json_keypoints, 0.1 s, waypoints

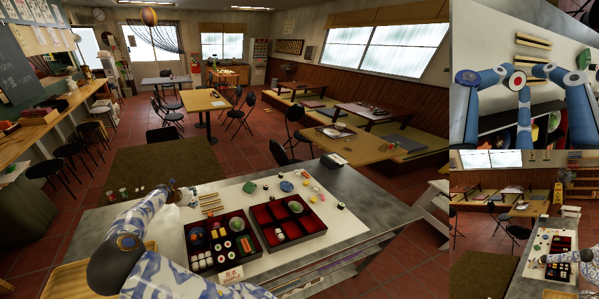R 632 84 915, 44 -47 -76, -38 -87 32, 30, tips 0 -24 147, 18 10 145, -21 13 146. Base. Camera 24 123 1599, 79 -27 -55, -32 -95 0
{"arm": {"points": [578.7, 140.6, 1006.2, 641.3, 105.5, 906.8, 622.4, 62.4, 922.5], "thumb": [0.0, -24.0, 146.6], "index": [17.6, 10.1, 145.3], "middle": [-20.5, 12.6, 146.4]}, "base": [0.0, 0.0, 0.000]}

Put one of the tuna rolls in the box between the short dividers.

{"arm": {"points": [537.0, 61.7, 1010.9, 595.2, 20.3, 912.7, 581.3, -10.8, 924.2], "thumb": [0.0, -21.1, 145.9], "index": [17.4, 10.1, 145.4], "middle": [-17.9, 9.2, 145.2]}, "base": [0.3, 0.7, 0.000]}
